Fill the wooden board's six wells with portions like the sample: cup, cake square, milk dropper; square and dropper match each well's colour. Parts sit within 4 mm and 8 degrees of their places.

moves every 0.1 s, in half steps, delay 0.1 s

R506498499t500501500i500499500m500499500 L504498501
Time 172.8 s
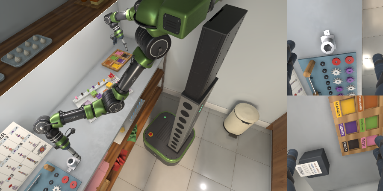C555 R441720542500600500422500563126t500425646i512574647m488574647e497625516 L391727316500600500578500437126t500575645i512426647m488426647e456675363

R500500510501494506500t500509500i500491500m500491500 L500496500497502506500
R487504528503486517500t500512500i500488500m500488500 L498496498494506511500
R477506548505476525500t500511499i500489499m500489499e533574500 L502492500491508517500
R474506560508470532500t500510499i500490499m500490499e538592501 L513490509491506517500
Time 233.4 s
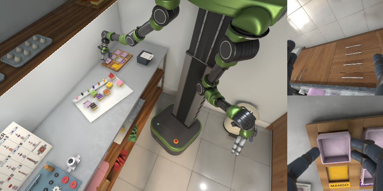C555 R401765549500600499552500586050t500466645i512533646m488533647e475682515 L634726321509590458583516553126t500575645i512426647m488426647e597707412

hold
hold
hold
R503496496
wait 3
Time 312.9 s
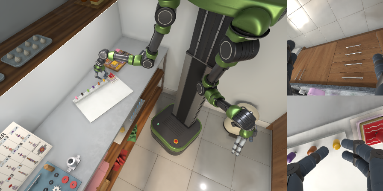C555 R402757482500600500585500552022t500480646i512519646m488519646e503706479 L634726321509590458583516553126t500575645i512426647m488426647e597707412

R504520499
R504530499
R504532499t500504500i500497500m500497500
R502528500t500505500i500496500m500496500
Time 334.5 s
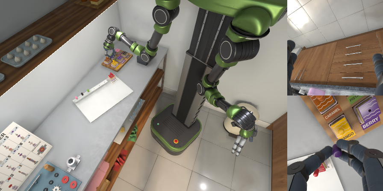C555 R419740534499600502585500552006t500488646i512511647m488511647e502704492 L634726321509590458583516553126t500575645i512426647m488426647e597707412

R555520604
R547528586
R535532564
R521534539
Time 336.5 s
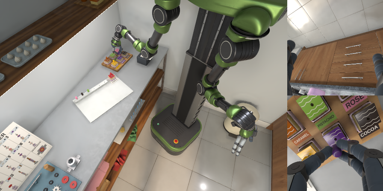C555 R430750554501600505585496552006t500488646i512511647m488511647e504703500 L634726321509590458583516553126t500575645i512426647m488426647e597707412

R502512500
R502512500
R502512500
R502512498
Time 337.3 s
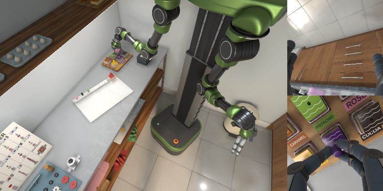C555 R430754554503600507585494552006t500488646i512511647m488511647e504703499 L634726321509590458583516553126t500575645i512426647m488426647e597707412

R502510500
R504512501
R504512499
R504512499t500503499i500497499m500496499
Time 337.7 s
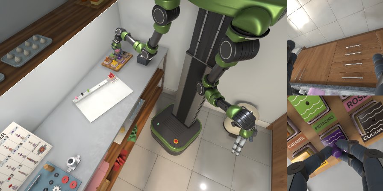C555 R430756554503600507585494552006t500488646i512511647m488511647e504703499 L634726321509590458583516553126t500575645i512426647m488426647e597707412

Rt500501500i500499500m500499500
Rt500499500i500501500m500501500
Rt500498500i500502500m500502500
Rt500497500i500504500m500503500
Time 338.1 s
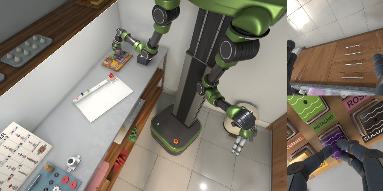C555 R430758554503600507585494552008t500487646i512512647m488512648e504703499 L634726321509590458583516553126t500575645i512426647m488426647e597707412

Rt500496500i500505500m500505500
Rt500495499i500506499m500506499
Ri500503499m500503499
Rt500498500
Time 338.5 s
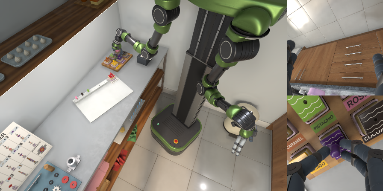C555 R430758554503600507585494552018t500482645i512517647m488517647e504703499 L634726321509590458583516553126t500575645i512426647m488426647e597707412

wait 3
R500478500
R497458493t500499500i500501500m500501500
R484446468
R468450435
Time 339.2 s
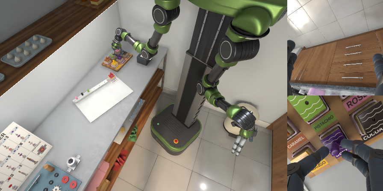C555 R430755554502600507585494552020t500481646i512518646m488518647e504703499 L634726321509590458583516553126t500575645i512426647m488426647e597707412

R451464407498500500500
R443476391
R439486384498500502500
R437490382498500502500
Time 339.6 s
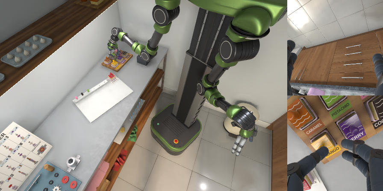C555 R423748541503600506585494552021t500480646i512518646m488519647e503704494 L634726321509590458583516553126t500575645i512426647m488426647e597707412

R439494382496500501500
R439494384
R439496384496500501500
R437498384
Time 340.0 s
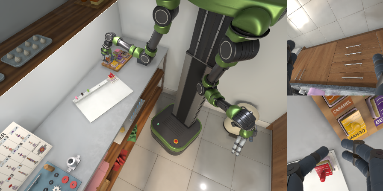C555 R412747521503600505585495552021t500480646i512518646m488519647e501704489 L634726321509590458583516553126t500575645i512426647m488426647e597707412

R437498384497500504500
R439498384
R439500384498500502500
R439500384496500501500
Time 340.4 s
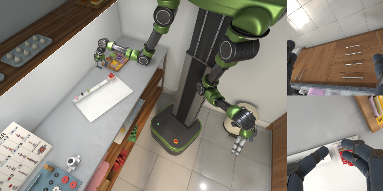C555 R400747501502600504585497552021t500480646i512518646m488519647e496703484 L634726321509590458583516553126t500575645i512426647m488426647e597707412

R439500384
R439502382
R439506384497500504500
R441510385
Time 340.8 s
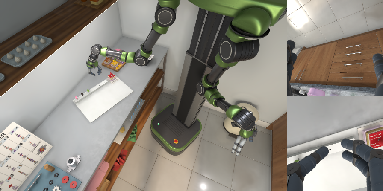C555 R389748481502600502585497552021t500480646i512518646m488519647e489701479 L634726321509590458583516553126t500575645i512426647m488426647e597707412

R443516391
R446518398498500502500
R455524416
R464528432498500502500
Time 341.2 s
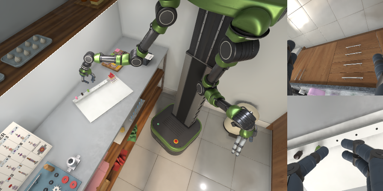C555 R379750462501600501585499552021t500480646i512518646m488519647e480696473 L634726321509590458583516553126t500575645i512426647m488426647e597707412

R478532455
R487530471
R496522487
hold
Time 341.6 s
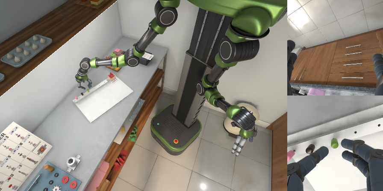C555 R374756453501600501585499552021t500480646i512518646m488519647e474692470 L634726321509590458583516553126t500575645i512426647m488426647e597707412

hold
hold
R502508500
R504518501
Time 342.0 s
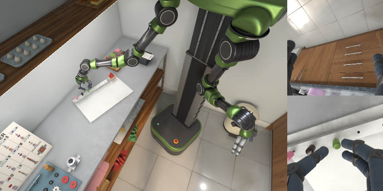C555 R373758452500600500585500552021t500480646i512518646m488519647e474692470 L634726321509590458583516553126t500575645i512426647m488426647e597707412

R504528501
R502530500t500505500i500496500m500495500
R502528500t500506500
R502520502t500506500i500496500m500494500
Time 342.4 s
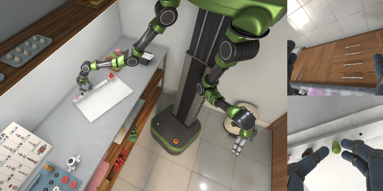C555 R374762452500600500585499552017t500482646i512517646m488517647e473692470 L634726321509590458583516553126t500575645i512426647m488426647e597707412

Rt500506500i500496501m500494500
R502504500t500506500i500496501m500494500
Rt500501500i500495500m500494500
Rt500502499i500498499m500498499
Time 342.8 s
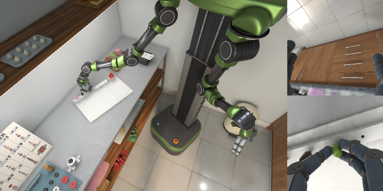C555 R373765452500600500585500552007t500488646i512513647m488512648e473691470 L634726321509590458583516553126t500575645i512426647m488426647e597707412

Rt500505498i500496498m500496498
R502496500t500507497
R502476500
R503452505m500496498
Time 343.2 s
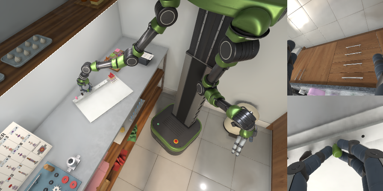C555 R373764452500600500585499552006t500488646i512512647m488511647e473691469 L634726321509590458583516553126t500575645i512426647m488426647e597707412

R510424522t500504498i500497499
R518410546t500504499
R528416579
R535432604500500498500m500496499
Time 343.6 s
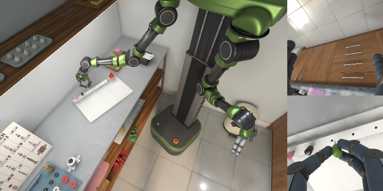C555 R375752457500600500585500552006t500488646i512512647m488511647e476693471 L634726321509590458583516553126t500575645i512426647m488426647e597707412

R542454622t500505498
R542468630t500506498
R546480633501500496500m500495498
R544484633i500496499
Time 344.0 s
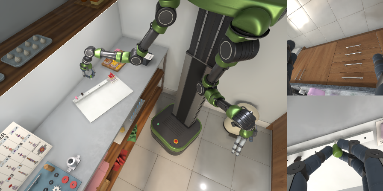C555 R382745477501600500585499552006t500489646i512512647m488511647e481697478 L634726321509590458583516553126t500575645i512426647m488426647e597707412

R546490633t500504499i500497499m500496499
R546494631
R546496633502500498500
R546496633503500496500t500504498m500496498
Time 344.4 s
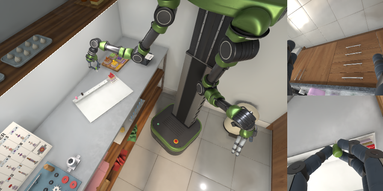C555 R389743500502600500585498552006t500488646i512512647m488511647e485698485 L634726321509590458583516553126t500575645i512426647m488426647e597707412

R546498633
R546498633
R546498633500500498500
R546496633
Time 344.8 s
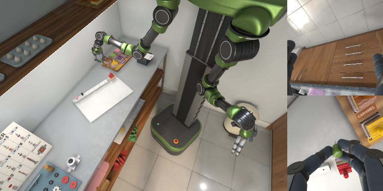C555 R397743522503600501585497552006t500488646i512512647m488511647e487698493 L634726321509590458583516553126t500575645i512426647m488426647e597707412

R546498633502500498500
R546498631502500498500
R545502627
R542506620500500498500
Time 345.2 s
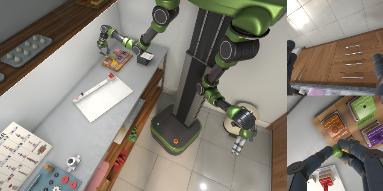C555 R404743545504600502585495552006t500488646i512512647m488511647e487695503 L634726321509590458583516553126t500575645i512426647m488426647e597707412

R537512605
R532516588
R524524557
R514528533
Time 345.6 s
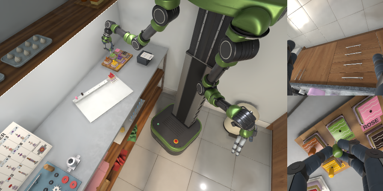C555 R410746563505600501585495552006t500488646i512512647m488511647e486691512 L634726321509590458583516553126t500575645i512426647m488426647e597707412

R506520513
R503510505
hold
hold
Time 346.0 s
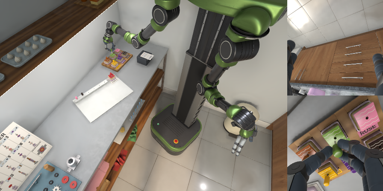C555 R411749566505600502585495552006t500488646i512512647m488511647e486689515 L634726321509590458583516553126t500575645i512426647m488426647e597707412

hold
R502500498502500498500
R501504496507500497500
R501506496509500496500
R501510496
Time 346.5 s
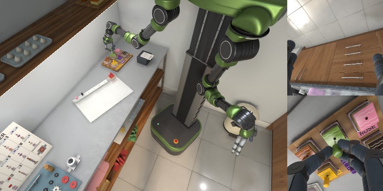C555 R411750566506600504585493552006t500488646i512512647m488511647e486689514 L634726321509590458583516553126t500575645i512426647m488426647e597707412

R500510498
R502512500
R502510500
R502510500
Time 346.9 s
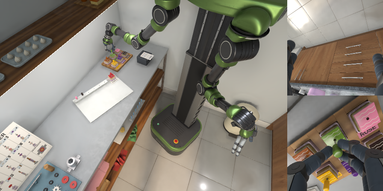C555 R411752566507600506585491552006t500488646i512512647m488511647e485690514 L634726321509590458583516553126t500575645i512426647m488426647e597707412

R502510498
R502510498
R502510498
R502510500
